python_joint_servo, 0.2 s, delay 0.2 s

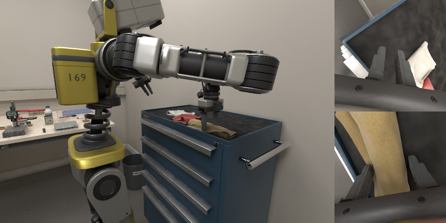R joints 78 46 -85 110 -99 89 -27, 413 -176 411, 0 0 -100, 100 1 0, 60. L joints 114 90 -107 144 -114 76 -75, 373 305 525, 57 3 -82, 62 -67 40, 18. Torso joints 483. Base. Camera -117 -626 614, 55 81 -20, 83 -56 0
right.servo_j([1.359, 0.811, -1.482, 1.919, -1.734, 1.557, -0.479])
right.gripper.move(0.060)
left.servo_j([1.988, 1.565, -1.862, 2.508, -1.982, 1.324, -1.302])
left.gripper.move(0.018)
torso.move(0.483)
base.move(0.000, 0.000, 0.000)

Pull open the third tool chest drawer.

right.gripper.move(0.057)
